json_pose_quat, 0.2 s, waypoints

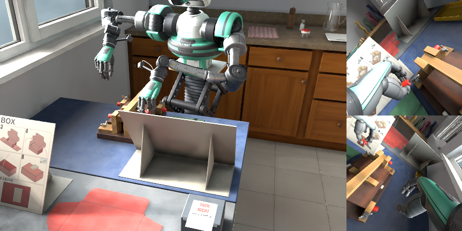R 459 -248 967, 0 0 -100, 98 21 0, 30, tips 15 24 125, 24 70 126, 6 69 125, -10 40 66, -21 39 60. L 574 57 898, -1 0 -100, -100 2 1, 14, tips 15 -32 124, 23 -62 125, 6 -62 125, -10 -42 56, -22 -42 51. Base. Camera 1609 799 1542, -76 -45 -46, -51 86 0
{"right": {"position": [0.459, -0.248, 0.967], "rotation": [0.001, 0.630, 0.777, -0.001], "gripper": 0.030, "thumb": [0.015, 0.024, 0.125], "index": [0.024, 0.070, 0.126], "middle": [0.006, 0.069, 0.125], "ring": [-0.010, 0.040, 0.066], "little": [-0.021, 0.039, 0.060]}, "left": {"position": [0.574, 0.057, 0.898], "rotation": [0.004, 0.701, -0.714, -0.001], "gripper": 0.014, "thumb": [0.015, -0.032, 0.124], "index": [0.023, -0.062, 0.125], "middle": [0.006, -0.062, 0.125], "ring": [-0.010, -0.042, 0.056], "little": [-0.022, -0.042, 0.051]}, "base": [0.000, 0.000, 0.000]}

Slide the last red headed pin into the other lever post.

{"right": {"gripper": 0.031, "thumb": [0.016, 0.024, 0.125], "middle": [0.006, 0.068, 0.125], "ring": [-0.010, 0.040, 0.065]}, "left": {"position": [0.593, 0.051, 0.886], "rotation": [0.000, 0.777, -0.630, -0.001], "gripper": 0.000, "thumb": [0.017, -0.052, 0.117], "index": [0.022, -0.051, 0.121], "middle": [0.006, -0.052, 0.121], "little": [-0.021, -0.041, 0.052]}}
